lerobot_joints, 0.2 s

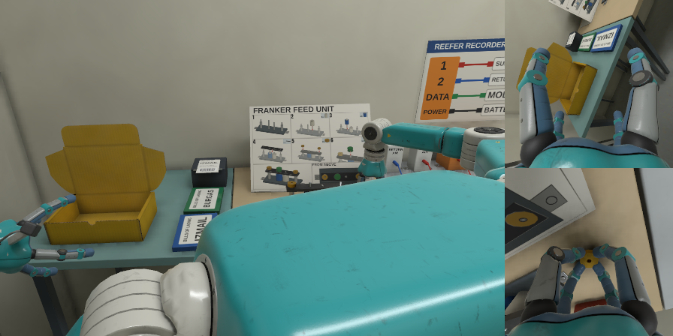R joints 72 60 -67 68 -91 85 23, 564 -402 16, 0 0 -100, -100 2 0, 20, tips 0 -16 122, 17 0 122, 0 17 122, -16 0 122. L joints 2 42 48 123 -82 88 -129, 373 426 182, 69 -62 -37, -71 -68 -19, 126, tips 0 73 123, 73 0 123, 0 -73 123, -73 0 123. Torso joints 399. Base. Camera -232 238 532, 88 -27 -40, -31 -95 -3
{"right_j1.pos": 71.9, "right_j2.pos": 60.2, "right_j3.pos": -67.5, "right_j4.pos": 68.0, "right_j5.pos": -91.0, "right_j6.pos": 85.2, "right_j7.pos": 23.2, "right_grip.pos": 16, "right_thumb_x.pos": 0.0, "right_thumb_y.pos": -16.4, "right_thumb_z.pos": 122.1, "right_index_x.pos": 16.9, "right_index_y.pos": 0.0, "right_index_z.pos": 122.2, "right_middle_x.pos": 0.0, "right_middle_y.pos": 16.8, "right_middle_z.pos": 122.3, "right_ring_x.pos": -16.3, "right_ring_y.pos": 0.0, "right_ring_z.pos": 122.1, "left_j1.pos": 1.7, "left_j2.pos": 41.9, "left_j3.pos": 47.6, "left_j4.pos": 123.1, "left_j5.pos": -81.9, "left_j6.pos": 87.8, "left_j7.pos": -128.7, "left_grip.pos": 100, "left_thumb_x.pos": 0.0, "left_thumb_y.pos": 72.7, "left_thumb_z.pos": 123.1, "left_index_x.pos": 72.8, "left_index_y.pos": 0.0, "left_index_z.pos": 123.1, "left_middle_x.pos": 0.0, "left_middle_y.pos": -72.8, "left_middle_z.pos": 123.1, "left_ring_x.pos": -72.8, "left_ring_y.pos": 0.0, "left_ring_z.pos": 123.1, "t1.pos": 399.4, "forward.pos": 0.0, "left.pos": 0.0, "turn_left.pos": 0.0}

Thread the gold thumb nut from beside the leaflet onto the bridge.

{"right_j1.pos": 71.9, "right_j2.pos": 60.2, "right_j3.pos": -67.5, "right_j4.pos": 68.0, "right_j5.pos": -91.0, "right_j6.pos": 85.2, "right_j7.pos": 23.2, "right_grip.pos": 4, "right_thumb_x.pos": 0.0, "right_thumb_y.pos": -3.9, "right_thumb_z.pos": 115.3, "right_index_x.pos": -2.2, "right_index_y.pos": 0.0, "right_index_z.pos": 112.1, "right_middle_x.pos": 0.0, "right_middle_y.pos": -2.3, "right_middle_z.pos": 112.1, "right_ring_x.pos": 2.0, "right_ring_y.pos": 0.0, "right_ring_z.pos": 111.6, "left_j1.pos": 1.7, "left_j2.pos": 41.9, "left_j3.pos": 47.6, "left_j4.pos": 123.1, "left_j5.pos": -81.9, "left_j6.pos": 87.8, "left_j7.pos": -128.7, "left_grip.pos": 100, "left_thumb_x.pos": 0.0, "left_thumb_y.pos": 72.7, "left_thumb_z.pos": 123.1, "left_index_x.pos": 72.8, "left_index_y.pos": 0.0, "left_index_z.pos": 123.1, "left_middle_x.pos": 0.0, "left_middle_y.pos": -72.8, "left_middle_z.pos": 123.1, "left_ring_x.pos": -72.8, "left_ring_y.pos": 0.0, "left_ring_z.pos": 123.1, "t1.pos": 399.5, "forward.pos": -0.1, "left.pos": 0.0, "turn_left.pos": 0.0}
